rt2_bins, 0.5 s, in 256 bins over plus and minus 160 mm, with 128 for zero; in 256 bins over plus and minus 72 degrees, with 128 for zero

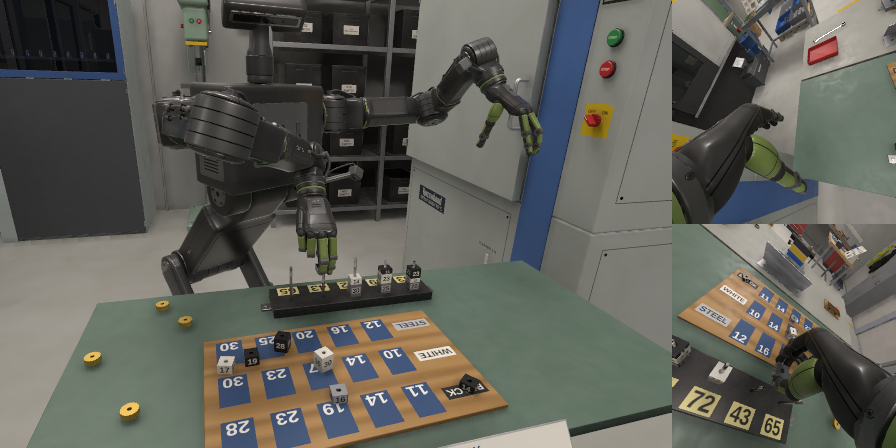R 344 -89 115, 2 0 -100, 84 -55 2, 19, tips 15 29 124, 23 63 125, 6 64 125, -10 43 56, -22 42 51. L 501 330 336, 0 0 -100, -100 0 0, 96, tips 15 12 123, 21 -106 124, 4 -106 125, -13 -107 122, -28 -104 102. Base. Camera 880 -625 480, -65 68 -34, 72 69 3

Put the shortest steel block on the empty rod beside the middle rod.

0 115 144 123 128 128 131 244 128 128 128 128 128 128 128 128 128 128 128 128 128 128 128 128 128 128 128 128 128 0 128 128 128 128 128 128 128 128 128 128 128 128 128 128 128 128 128 128
